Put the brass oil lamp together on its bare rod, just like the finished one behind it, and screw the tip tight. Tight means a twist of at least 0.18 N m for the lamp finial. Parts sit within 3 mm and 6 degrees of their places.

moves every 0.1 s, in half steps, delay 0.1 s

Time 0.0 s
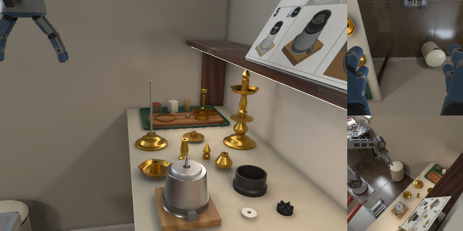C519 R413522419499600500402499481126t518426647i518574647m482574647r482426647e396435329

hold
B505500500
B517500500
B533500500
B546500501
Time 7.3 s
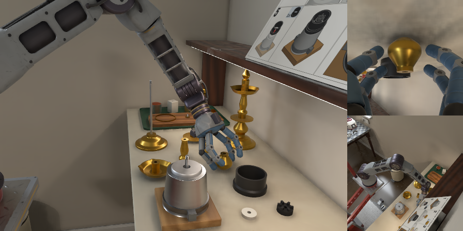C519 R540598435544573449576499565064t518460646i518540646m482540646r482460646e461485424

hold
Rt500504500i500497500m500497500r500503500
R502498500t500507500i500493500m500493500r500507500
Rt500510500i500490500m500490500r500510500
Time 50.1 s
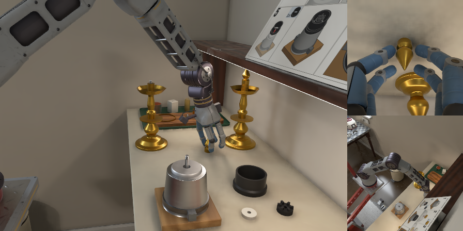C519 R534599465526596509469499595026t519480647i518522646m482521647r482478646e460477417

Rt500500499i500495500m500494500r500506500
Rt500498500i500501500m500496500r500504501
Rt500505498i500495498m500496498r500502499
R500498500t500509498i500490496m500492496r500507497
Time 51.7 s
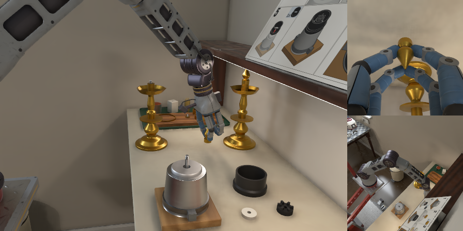C519 R533587466526596511464499593013t519486647i518515646m482504644r482493644e456470414

R470416508498470502500
R466404508500466500500
R466402508500464500500
R466402510500464502500
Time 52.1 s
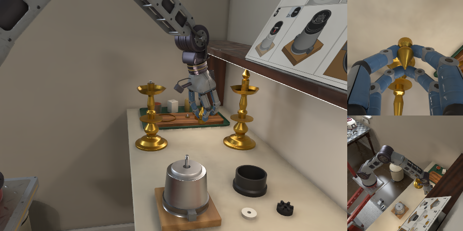C519 R527570467523596515445500584013t519486647i518515646m482504644r482493644e449462410

R466404510498466502500
R463414512498464500500
R459424512500464500500
R455436512500464502500
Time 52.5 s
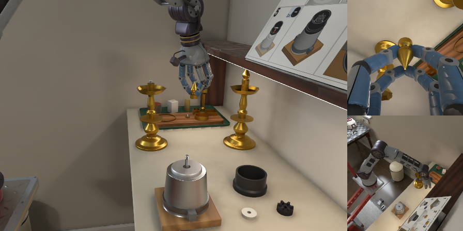C519 R518551470518596520425500566012t519486647i518515646m482504644r482493644e440454404

R451448515500464502500
R449462517500464500500
R445474517498464500500
R441484519498464500500
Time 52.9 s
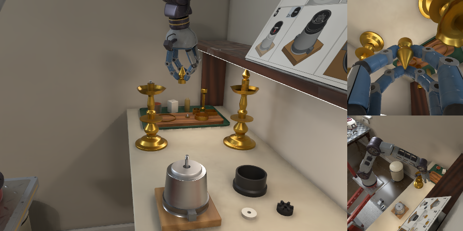C519 R506540473511596524408501540012t519486647i518515646m482504644r482493644e431448400

R439492517500464500500
R437496517500466502500
R435500520498466502500
R439500519500466500500
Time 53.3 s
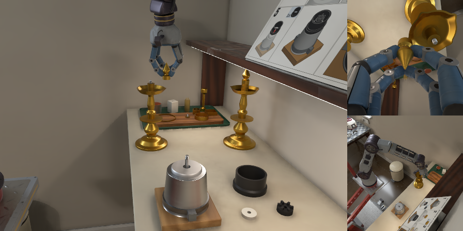C519 R493539477505596526402501518012t519486647i518515646m482504644r482493644e426446399

R445500517500468500500
R457498512500476500500
R470500508500484502500
R486500505500492502500
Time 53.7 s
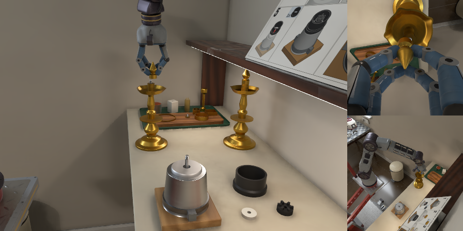C519 R482539480500596526400501496012t519486647i518515646m482504644r482493644e422444399

R496500502
hold
hold
R500504500
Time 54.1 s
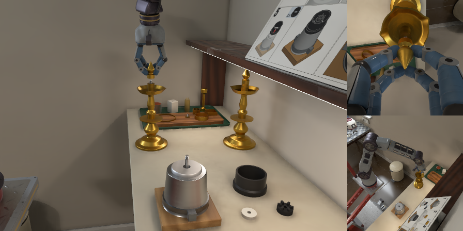C519 R481539481499596526400501495012t519486647i518515646m482504644r482493644e422444399

R500508500
R500510500
R500510498
R500510498
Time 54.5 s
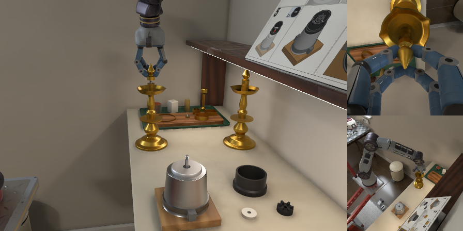C519 R481541480499596526400501495012t519486647i518515646m482504644r482493644e422445400

R500508500
hold
R500500500
hold
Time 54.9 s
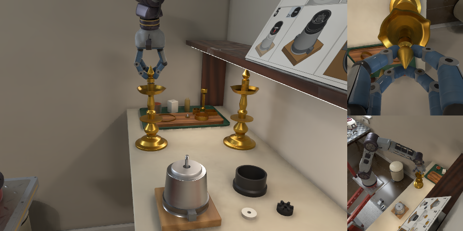C519 R481542480499596526400500495012t519486646i518515646m482504644r482493644e422445400

hold
R504500500498524500500
R508500500494550500500
R510500499492572502500
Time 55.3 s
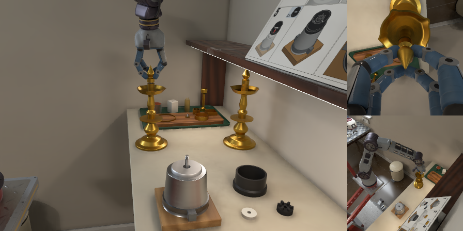C519 R482542480502597525400500507012t519487646i518515646m482504644r482493644e422445400

R512500497490588503500
R512500495490598505500
R512502491492602506500
R511502489492606508500
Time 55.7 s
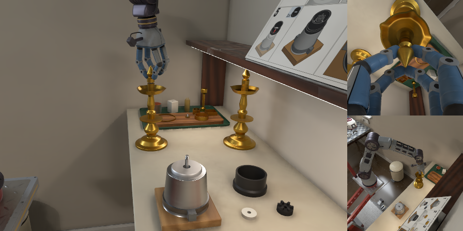C519 R484543479512598513426500567012t518487646i518515646m482504644r482493644e421445403

R509502487493610510500
R505502484497614512500
R503502482501616512500
R499502482503616512500
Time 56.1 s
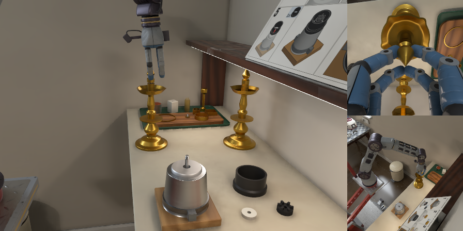C519 R486543475507600500511499599012t518487646i518515646m482504644r482493644e425448407

R495502482505614512500
R491502484505614510500
R487502487504616506500
R485500491502616502500
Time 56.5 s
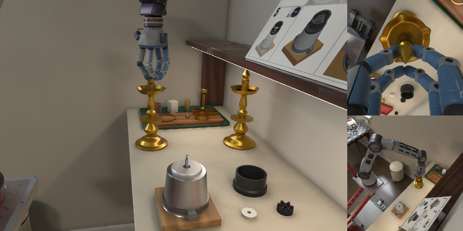C519 R484543472500600500583500556012t518487646i518515646m482504644r482493644e425448405

R484500495502614500500
R482500499502614500500
R482500503500616500500
R482500507500616500500i500481492
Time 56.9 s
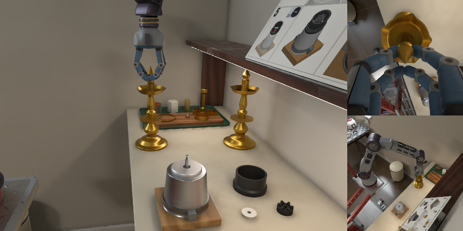C519 R480544472499600500597501474012t518486646i518515646m482504644r482493644e423446404

R485500511500616500500
R487500513502616500500
R491500517502614498500
R495500518500614498500
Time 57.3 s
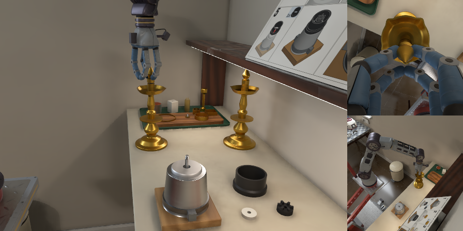C519 R477544474500600501543501410012t518487646i518515646m482504644r482493644e422446405

R499500518500616500500
R501500516500604500500
R503500514500582500500
R504500508500554500500
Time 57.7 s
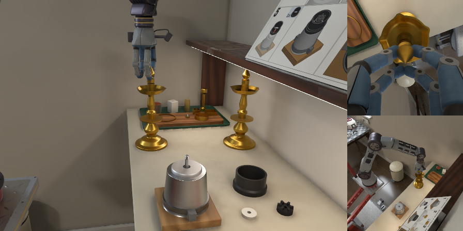C519 R477544478500600500476500403012t518487646i518515646m482504644r482493644e422447407

R502500504500524498500
R500500502500506498500
R500500500
hold
